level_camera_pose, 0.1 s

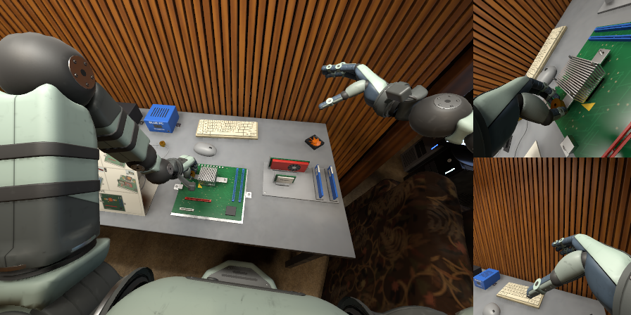R 205 253 381, -79 51 35, 19 -34 92, 81, tips 13 -10 103, 18 89 104, 3 90 105, -11 90 102. L -167 594 348, 0 100 2, -28 2 -96, 15, tips 17 -25 104, 20 -53 105, 6 -52 105, -8 -34 51. Base. Head 7 54. Camera 650, 0 81 58, 100 0 0
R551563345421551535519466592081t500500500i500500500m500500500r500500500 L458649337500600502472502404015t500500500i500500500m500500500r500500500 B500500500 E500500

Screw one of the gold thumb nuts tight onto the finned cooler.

R551563345421550535519466592081 L460648336501600502459503409000t496473488i498512496m499513494r500500499
